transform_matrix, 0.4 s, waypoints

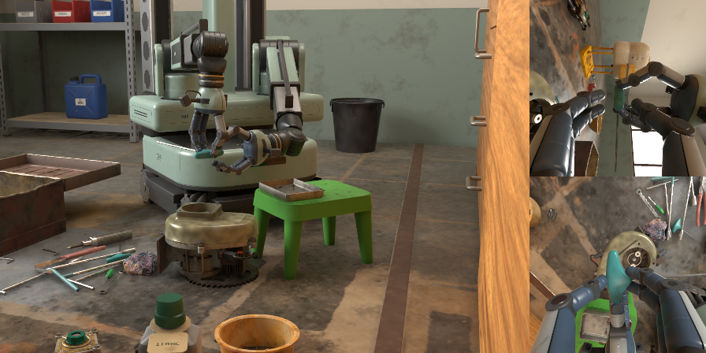R 585 -314 324, 2 -7 -100, -97 -26 0, 23, tips 0 -22 145, 12 18 146, -12 18 146. L 578 -279 313, 26 -97 0, 0 0 100, 36, tips 0 27 145, 12 -25 147, -12 -26 147. Camera 1989 -900 585, -87 45 -21, 46 89 0
right matrix: 0.259 -0.966 0.020 0.585 -0.963 -0.260 -0.074 -0.314 0.077 -0.001 -0.997 0.324; gripper: 0.023; thumb: 0.000 -0.022 0.145; index: 0.012 0.018 0.146; middle: -0.012 0.018 0.146
left matrix: 0.966 0.000 0.260 0.578 0.260 0.001 -0.966 -0.279 -0.001 1.000 0.001 0.313; gripper: 0.036; thumb: 0.000 0.027 0.145; index: 0.012 -0.025 0.147; middle: -0.012 -0.026 0.147

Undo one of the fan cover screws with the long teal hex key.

right matrix: 0.259 -0.966 0.020 0.585 -0.963 -0.260 -0.074 -0.314 0.077 -0.001 -0.997 0.325; gripper: 0.008; thumb: 0.000 -0.007 0.139; index: 0.012 0.006 0.141; middle: -0.012 0.004 0.141
left matrix: 0.966 0.000 0.260 0.578 0.260 0.001 -0.966 -0.279 0.000 1.000 0.001 0.315; gripper: 0.022; thumb: 0.000 0.021 0.146; index: 0.012 -0.016 0.147; middle: -0.012 -0.018 0.147
